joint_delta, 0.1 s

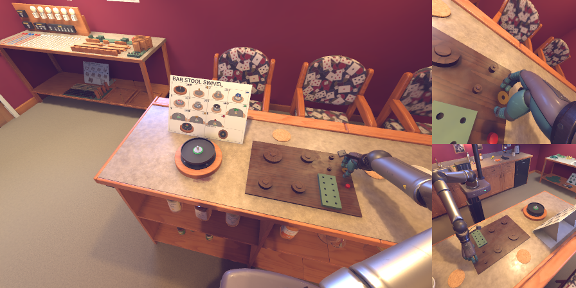R joints 53 71 45 70 115 -22 -161, 673 -288 24, 0 0 -100, 98 -19 0, 48, tips 16 15 124, 24 78 125, 7 78 125, -10 40 66, -21 39 59. Torso joints 887. Base. Camera 21 169 773, 67 15 -73, 22 -98 0

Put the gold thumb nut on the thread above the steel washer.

R500500500500500500500494t499505500i500495500m500495500r500500500l500500500
